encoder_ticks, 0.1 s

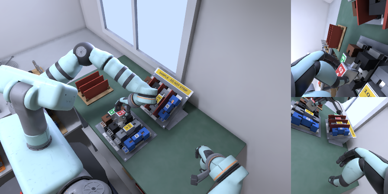R joints 73 114 -53 111 -68 67 128, 459 -366 152, 0 0 -100, 67 74 0, 37, tips 12 14 104, 18 64 105, 3 65 105. L joints 134 24 -107 85 -96 140 -82, 397 24 106, -48 1 -88, -1 -100 0, 23, tips 13 -21 104, 17 -57 105, 4 -57 106. Torso joints 155. Base. Camera 145 -424 803, 44 49 -76, 74 -67 0
2883,3346,1440,3314,1278,2809,3508,37,12,14,104,18,64,105,3,65,105,3573,2319,827,3012,954,3645,1119,23,13,-21,104,17,-57,105,4,-57,106,155,0,0,2048

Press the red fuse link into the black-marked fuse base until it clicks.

2882,3346,1439,3314,1278,2809,3507,37,12,14,104,18,64,105,3,65,105,3571,2320,828,3013,955,3644,1122,9,15,-47,94,17,-41,100,4,-46,102,155,0,0,2048
